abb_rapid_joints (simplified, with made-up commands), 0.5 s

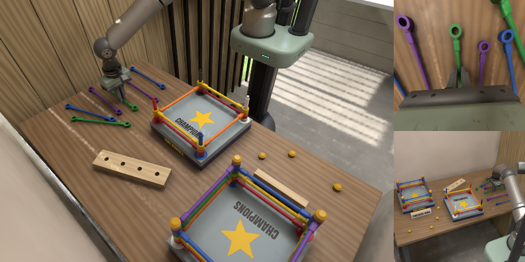R joints 14 67 -11 58 12 56 66, 684 -220 16, 0 0 -100, 100 -1 0, 8. Torso joints 505. Base. Camera 1035 531 654, -49 -46 -74, -67 74 -2
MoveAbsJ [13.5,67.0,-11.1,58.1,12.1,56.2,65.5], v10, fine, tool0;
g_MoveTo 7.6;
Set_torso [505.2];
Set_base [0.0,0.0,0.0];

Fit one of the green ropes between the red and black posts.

MoveAbsJ [11.5,56.8,-9.5,67.8,9.4,56.1,57.3], v150, fine, tool0;
g_MoveTo 0.0;
Set_base [0.0,0.2,0.0];
